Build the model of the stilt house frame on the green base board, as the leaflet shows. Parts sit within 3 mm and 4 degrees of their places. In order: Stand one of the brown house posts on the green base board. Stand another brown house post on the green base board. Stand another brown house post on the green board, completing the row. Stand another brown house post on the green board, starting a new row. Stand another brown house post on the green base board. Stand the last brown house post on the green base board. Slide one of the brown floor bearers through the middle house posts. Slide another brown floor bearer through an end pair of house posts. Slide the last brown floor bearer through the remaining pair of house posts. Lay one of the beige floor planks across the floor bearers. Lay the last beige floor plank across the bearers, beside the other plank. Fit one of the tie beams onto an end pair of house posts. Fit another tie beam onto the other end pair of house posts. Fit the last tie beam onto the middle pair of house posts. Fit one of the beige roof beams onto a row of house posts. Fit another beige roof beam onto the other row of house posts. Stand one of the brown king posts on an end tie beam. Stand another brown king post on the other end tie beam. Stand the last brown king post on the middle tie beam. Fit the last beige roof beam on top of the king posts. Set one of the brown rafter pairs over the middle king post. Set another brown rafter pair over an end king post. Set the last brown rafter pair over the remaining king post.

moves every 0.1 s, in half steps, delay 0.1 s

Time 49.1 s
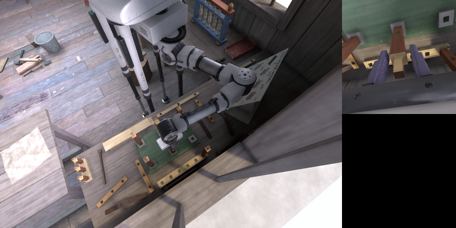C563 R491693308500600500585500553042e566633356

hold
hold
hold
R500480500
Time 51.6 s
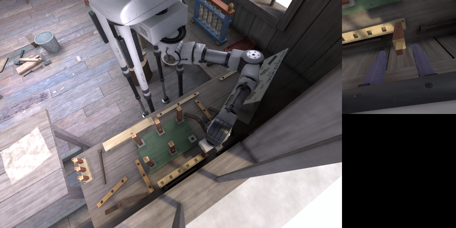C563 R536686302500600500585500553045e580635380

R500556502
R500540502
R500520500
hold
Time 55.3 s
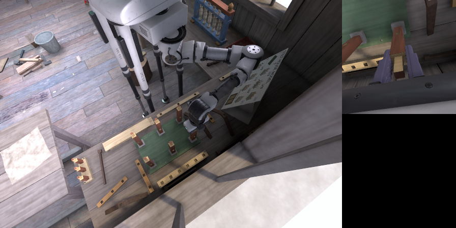C563 R521691326500600499585500552023e583636391

R500510500
R500510500
R500508500
hold
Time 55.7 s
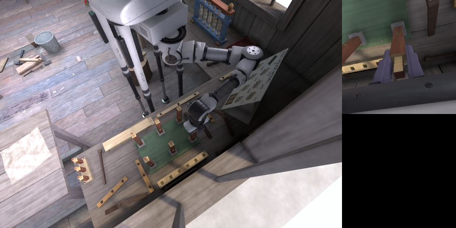C563 R521693326500600499585500552023e583637391

R500502500
hold
hold
R500502500500500500519
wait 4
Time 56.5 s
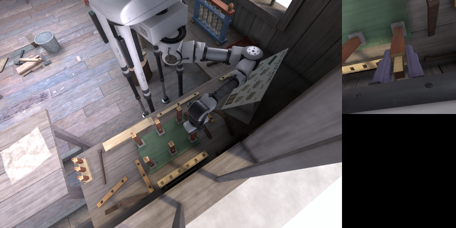C563 R521693326500600499585500552037e583637391

hold
hold
hold
hold
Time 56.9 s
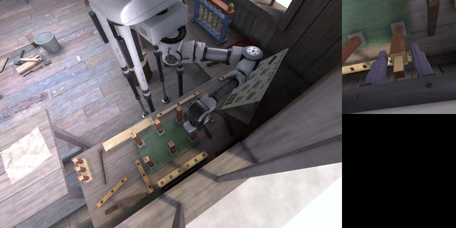C563 R521693326500600499585500552042e583637391

hold
hold
hold
hold
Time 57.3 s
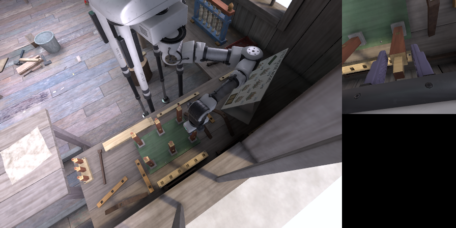C563 R521693326500600499585500552042e583637391

hold
hold
hold
hold
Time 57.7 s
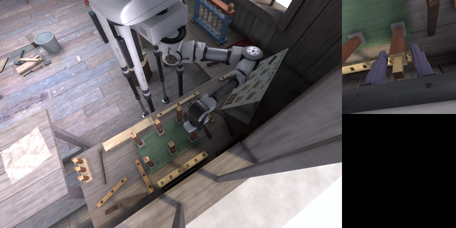C563 R521693326500600499585500552042e583637391

hold
hold
hold
hold
hold
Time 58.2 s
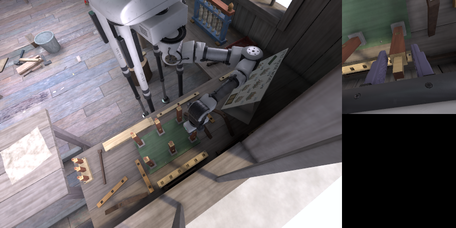C563 R521693326500600499585500552042e583637391

R500476500
R500450500500500500490
R504424496498498500500e496458500
R510416488496494500500e498458504
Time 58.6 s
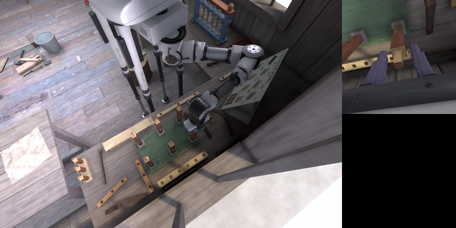C563 R521684326500600499585501553034e583633391

R541446469484480500500e503476528
R569488449474464500500
R583512450470450497500
R579518461470444493500
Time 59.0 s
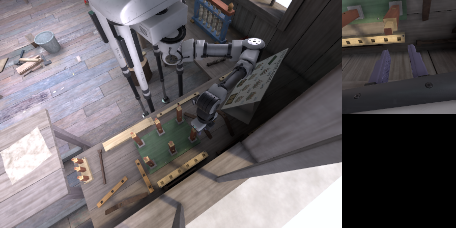C563 R535679317504598482567511573032e584632398

R569524471472442491500
R560530475476440492500
R548540475478440492500e502514504
R538552477478440494500e498518490
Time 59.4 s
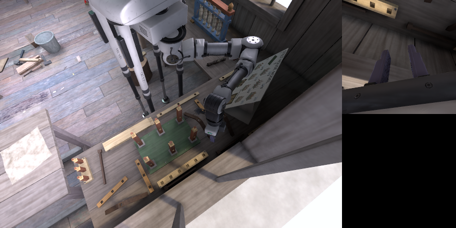C563 R546684312518594472536521591032e585635403

R526562474478440494500
R518570474478438494500
R514578476480438492500
R512582480484438490500e487552440
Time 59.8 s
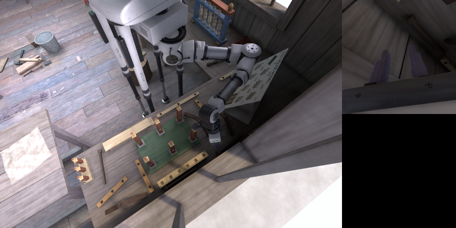C563 R550699307535589470496534594032e584644396

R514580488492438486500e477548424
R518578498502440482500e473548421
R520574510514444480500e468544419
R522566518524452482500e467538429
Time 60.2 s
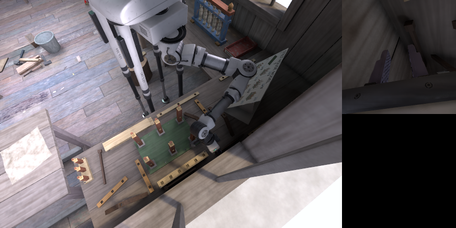C563 R553715306554583490461535585032e579654381

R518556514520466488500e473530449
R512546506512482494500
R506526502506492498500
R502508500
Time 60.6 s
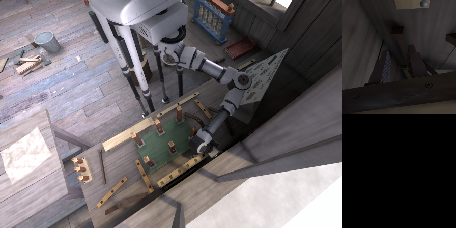C563 R556725308559580509449528581032e575659373

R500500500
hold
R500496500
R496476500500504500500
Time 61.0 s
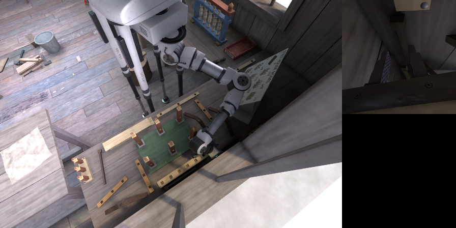C563 R556725308559580509448528581032e575659373

R488450502500508502500
R474424502498516502500e510460504
R464404501496522502500e512450506
R460394501496524502500e510422500
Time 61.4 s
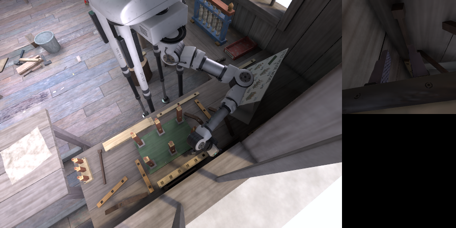C563 R551710309558581502457529585032e577652374

R462392501496524502500
R470390497498518502500e498356498
R482388494500512502500e490342502
R500382490e478350508
